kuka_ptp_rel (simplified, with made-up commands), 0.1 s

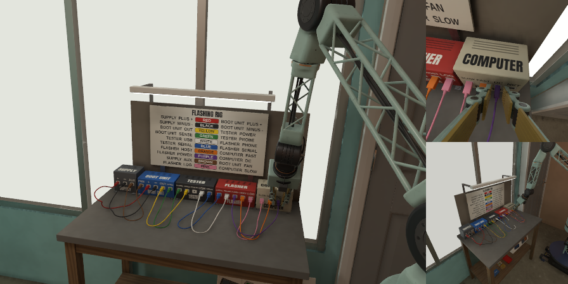R joints 63 47 125 32 -27 -7, 311 -745 69, 1 -57 -82, -100 -1 -1, 28. Torso joints 149. Camera 386 554 694, 16 -94 -28, -98 -18 4

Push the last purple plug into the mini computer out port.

PTP_REL {A1 -0.19, A2 -0.11, A3 -0.03, A4 1.05, A5 -0.05, A6 -0.73}
